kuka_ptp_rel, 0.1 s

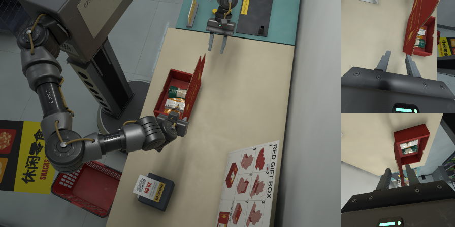R joints 89 45 -105 99 -47 24 50, 512 -188 233, -9 61 -79, -99 -15 0, 40. L joints 83 49 -101 109 -41 6 66, 503 175 211, 9 -61 -79, -99 -15 0, 42. Torso joints 875. Base. Camera 776 -540 1288, -26 31 -91, 88 47 -9

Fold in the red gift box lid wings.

R: PTP_REL {A1 -2.36, A2 -0.96, A3 0.63, A4 -0.36, A5 2.03, A6 -0.70, A7 -0.09}
L: PTP_REL {A1 -0.58, A2 -0.44, A3 -0.05, A4 -0.11, A5 0.37, A6 -0.63, A7 -0.10}
